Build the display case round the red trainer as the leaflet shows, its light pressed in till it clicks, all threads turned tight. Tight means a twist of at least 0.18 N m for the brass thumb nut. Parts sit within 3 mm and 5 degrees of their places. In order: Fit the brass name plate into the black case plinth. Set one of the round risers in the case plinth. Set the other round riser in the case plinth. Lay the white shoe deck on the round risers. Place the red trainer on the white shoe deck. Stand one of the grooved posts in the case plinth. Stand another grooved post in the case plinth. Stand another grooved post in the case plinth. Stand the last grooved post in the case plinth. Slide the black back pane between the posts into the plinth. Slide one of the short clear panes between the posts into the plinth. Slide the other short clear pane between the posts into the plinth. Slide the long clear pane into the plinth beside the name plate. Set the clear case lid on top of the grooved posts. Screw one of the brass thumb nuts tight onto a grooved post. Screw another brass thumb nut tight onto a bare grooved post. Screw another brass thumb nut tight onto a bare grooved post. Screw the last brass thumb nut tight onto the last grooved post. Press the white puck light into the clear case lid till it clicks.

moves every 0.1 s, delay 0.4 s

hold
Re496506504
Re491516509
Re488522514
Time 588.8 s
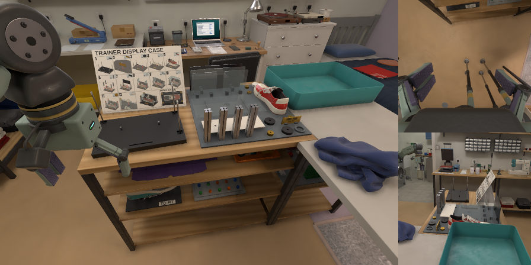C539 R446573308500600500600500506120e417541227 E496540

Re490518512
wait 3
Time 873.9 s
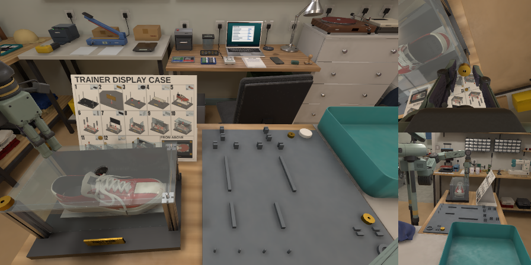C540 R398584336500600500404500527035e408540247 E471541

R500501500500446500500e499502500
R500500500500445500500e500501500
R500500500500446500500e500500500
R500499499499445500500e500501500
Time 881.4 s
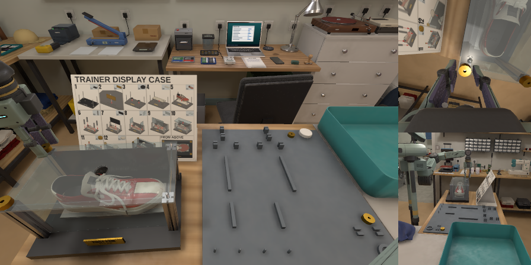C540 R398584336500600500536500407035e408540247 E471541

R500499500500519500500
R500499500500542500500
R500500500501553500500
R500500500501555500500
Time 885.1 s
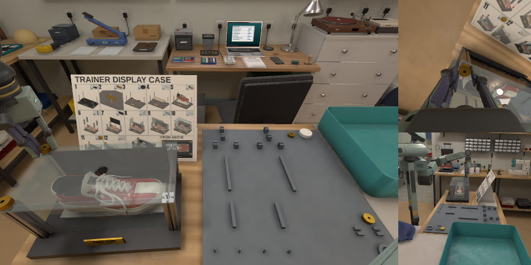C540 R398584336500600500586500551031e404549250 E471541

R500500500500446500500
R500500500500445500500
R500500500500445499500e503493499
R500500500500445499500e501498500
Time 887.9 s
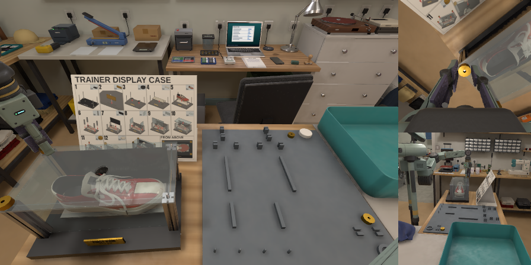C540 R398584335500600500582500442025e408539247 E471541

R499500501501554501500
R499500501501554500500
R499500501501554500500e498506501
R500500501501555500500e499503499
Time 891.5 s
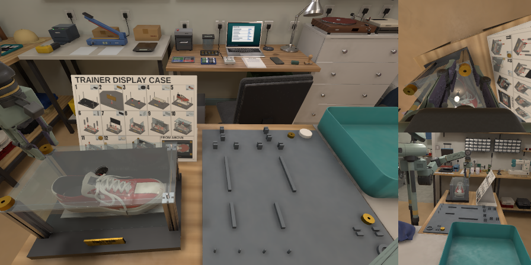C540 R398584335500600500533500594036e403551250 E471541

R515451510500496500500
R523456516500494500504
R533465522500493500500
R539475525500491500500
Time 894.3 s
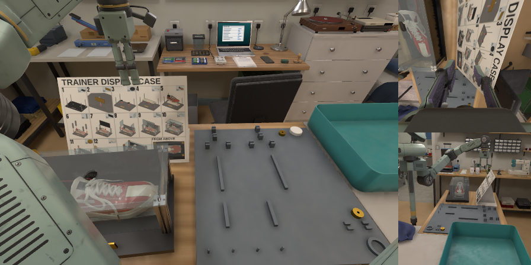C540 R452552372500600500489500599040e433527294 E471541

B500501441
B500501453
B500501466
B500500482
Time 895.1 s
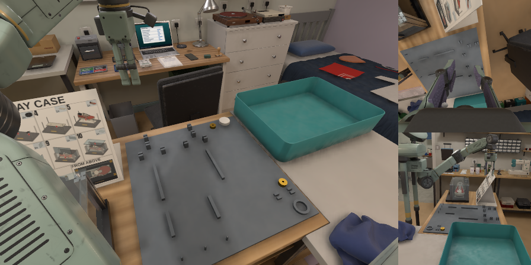C540 R452552372500600500489500599040e432527292 E471541

hold
R507507504500499500500
R515515509500497500500
R523524515500495500500
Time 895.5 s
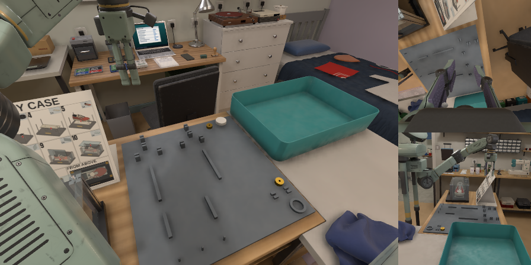C540 R452552372500600500489500599040e431527292 E471541

R528530518500494500500
R532533519500493500500e505520524
R532534520500493500500e507523526
R533535521500493500500
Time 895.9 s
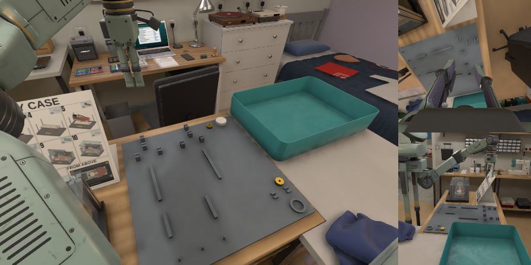C540 R456556374500600500487500599040e432529295 E471541

R533534520500493500500
R534534520501493500500
R534535521501493500500
R533535521500493500500
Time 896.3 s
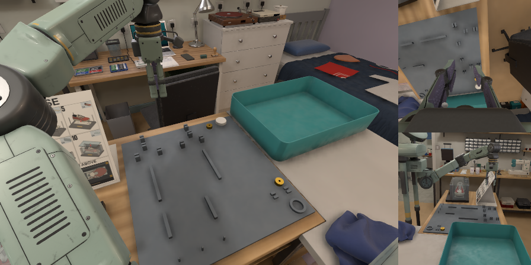C540 R469570383500600499477501597040e436536305 E471541

R532534520500493499500
R532534520501493499500
R533534520501493500500
R533535520501493500500
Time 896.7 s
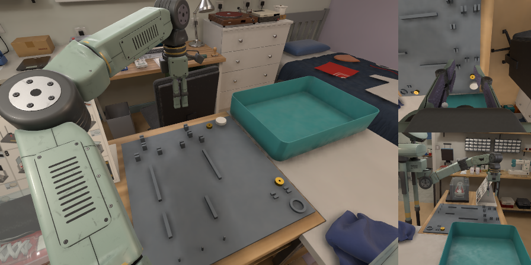C540 R484585392499600499467500594040e444543315 E471541

R532534520501493500500
R528530518500494500500
R523524515500495500500
R516516510501497500500
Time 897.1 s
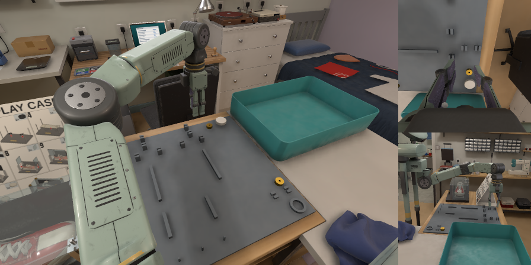C540 R498600400500600499457501590040e454550324 E471541

R510510506501498500500
hold
R501501501
hold
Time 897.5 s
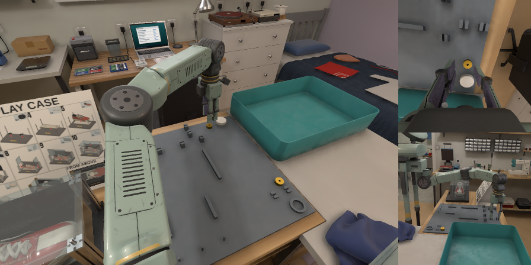C540 R508611407500600499450501587040e463556329 E471541

hold
R500500500
hold
hold
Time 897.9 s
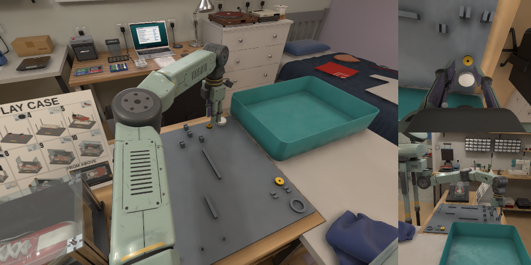C540 R510613408500600500449500586040e466557330 E471541

R497507501501497500497
R494515502501494501500
R494521502500495501500
R497523502500497500500
R498518501
R499512500
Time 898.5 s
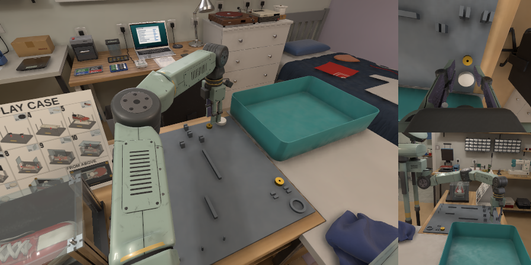C540 R510614409500600500447500585040e465558330 E471541

hold
hold
hold
R500500500500500500477
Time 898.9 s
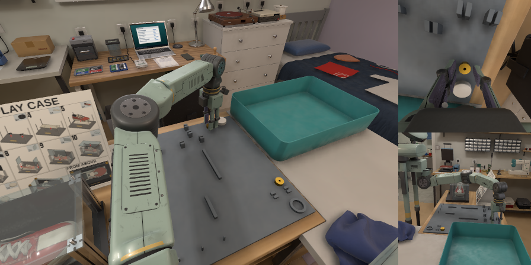C540 R508623409499600500443499582037e464562331 E471541

hold
hold
hold
hold
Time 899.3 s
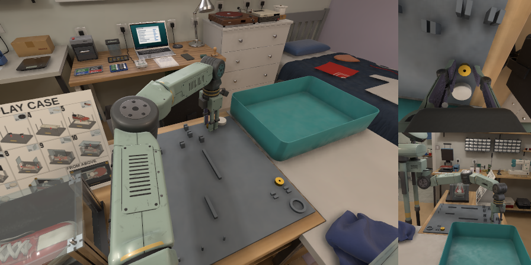C540 R508624409499600501443499582037e464562331 E471541

hold
hold
hold
hold
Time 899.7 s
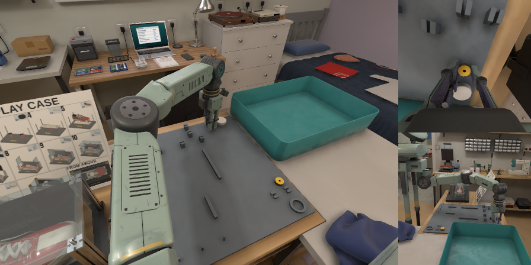C540 R508624409499600501443499582024e464562331 E471541

hold
R500488499
R500474498
R498459496500498500500
R496452494500496500500
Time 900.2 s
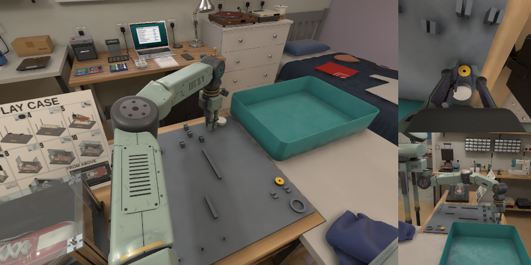C540 R508624409499600501443499582024e464562331 E471541

R494448491500494500500
R492447488500492500500
R490447485500488500500
R487450482499485500500
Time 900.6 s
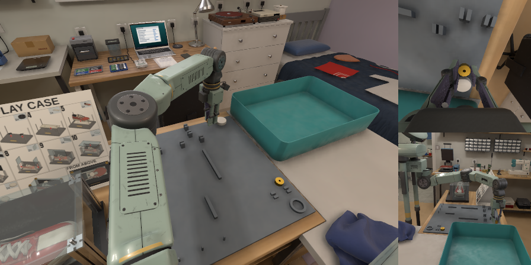C540 R508612408499600501441499581024e463555329 E471541

R485457481499483500500
R483462480499481500500
R483469479499481500500
R483474480500481500500
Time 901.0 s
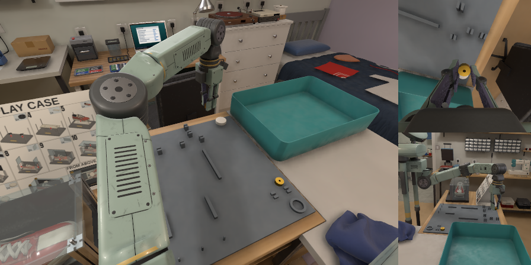C540 R505592404499600502432498574024e461546325 E471541

R484478481500481500500e483489485
R484481481499481500500e483494487
R483484481499481500500e484493486
R484486481499481500500e484495486
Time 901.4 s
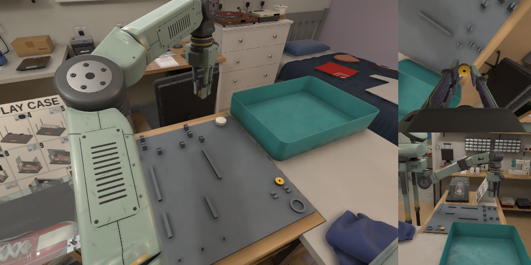C540 R498576395499600501415499553024e455537318 E471541

R484487481500481500500e482500488
R484489482500481500500
R483491482499481500500
R483492481499481500500e485497485
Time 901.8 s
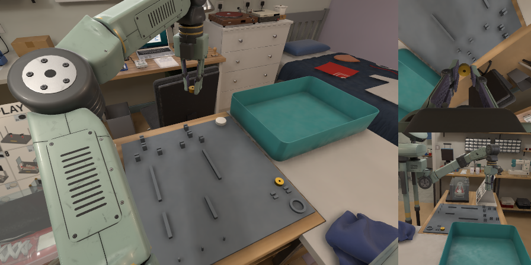C540 R491568387499600501404499527024e448532311 E471541

R484493482500481500500e483503487
R484494482500481500500e484501486
R484495482499481500500
R483495481499481500500
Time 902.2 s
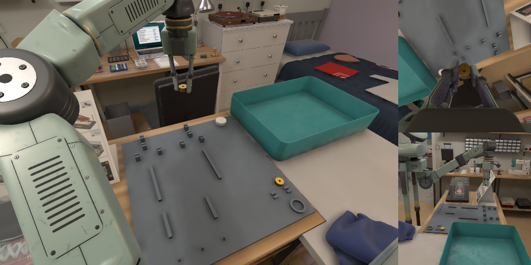C540 R483562378499600501400499495024e439531303 E471541

R484496482500481500500e486497482
R484497482500481500500e484505485
R484498483499481499500e485505485
R484499483499481499500e488500482
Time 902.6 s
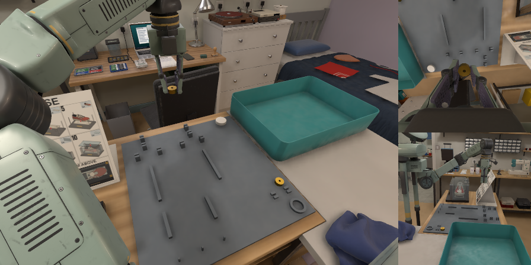C540 R476560370499600501405499468024e432530296 E471541

R484498482500481500500
R484498482500481500500
R483499482499481500500
R483500482499481500500e488502482
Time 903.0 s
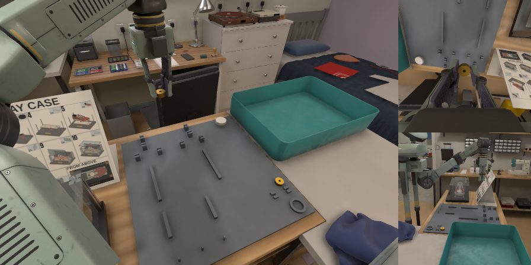C540 R470559362500600500418500443024e426531288 E471541

R484500482500481500500e486509485
R484500482500481500500e488506483
R484500483499481500500
R484500482499481500500
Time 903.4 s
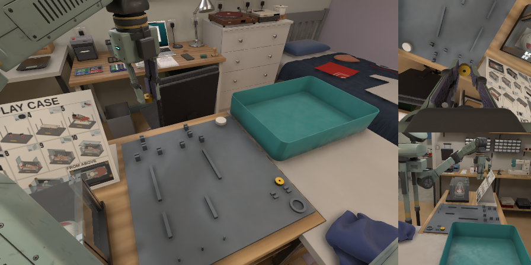C540 R463558356500600501435500424024e423529281 E471541

R484500482500481500500
R483500482500481500500
R484499482500481500500
R484499482500480500500
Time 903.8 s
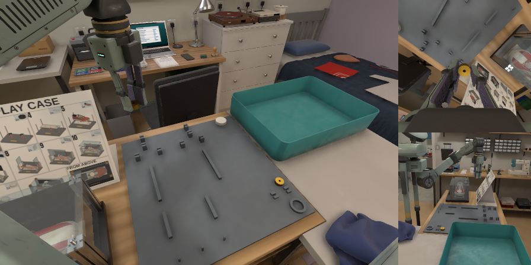C540 R457559348500600501459500409024e418531273 E471541

R484500482499480500500e492507483
R484500483499481499500e490512486
R483500483500481499500e494507482
R483500482500481500500
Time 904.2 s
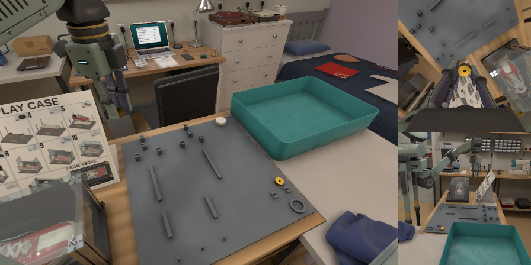C540 R450559340500600501486501401024e416529262 E471541

R485501482500482500500
R484504482499481500500
R484507482499481500500
R484510483499481500500
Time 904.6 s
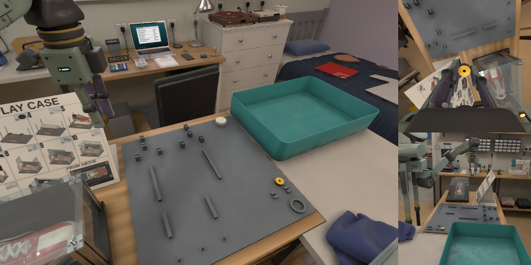C541 R443558332500600501515500401024e413531253 E471541

R484517483500481500500
R484524483500482500500e493514477
R487532486500485500500e490520482
R492534491500490500500
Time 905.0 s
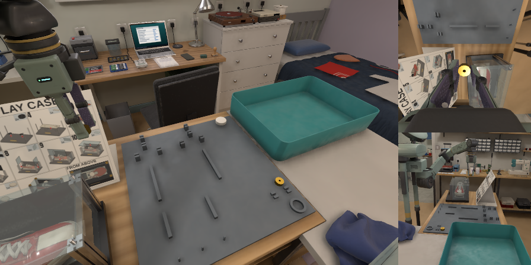C540 R436560325500600500541500409024e413530243 E471541

R496527496
R499517498500499500500
R500508500
R500502500
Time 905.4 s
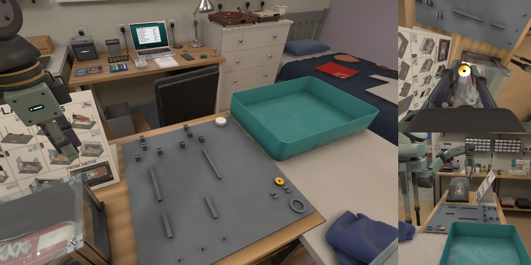C540 R429572318500600500565500424024e410537232 E471541

hold
hold
hold
hold
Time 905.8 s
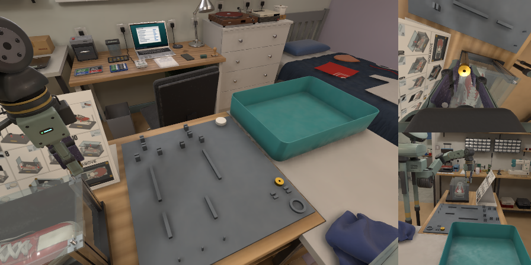C540 R429579317500600500567500425024e410539231 E471541

hold
R495503496
R491506492
R492507493
R497506497
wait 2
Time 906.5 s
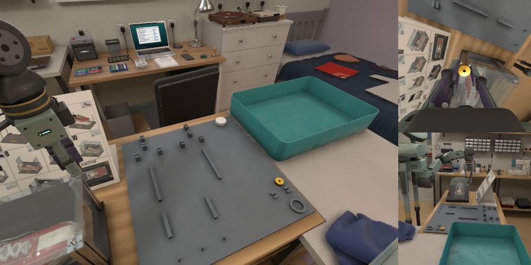C540 R427579316500600500567500425024e410539230 E471541

hold
R500500499
hold
R499501499
